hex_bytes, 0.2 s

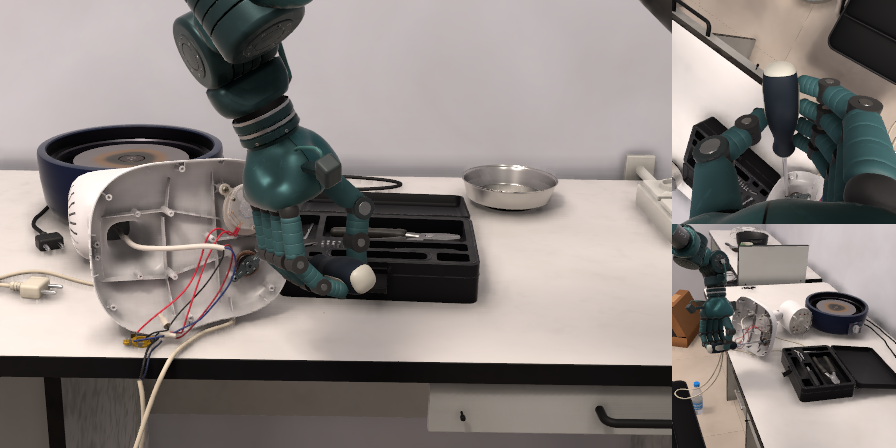R 6 382 971, 42 91 2, -79 38 -49, 24, tips 0 -23 145, 35 19 146, 12 19 146, -12 18 146, -35 16 146. Camera 510, 1 33 94, 100 -2 0

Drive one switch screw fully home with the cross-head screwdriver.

8067D07F083B8127BDED4800800800800800800800800800800800800800800800
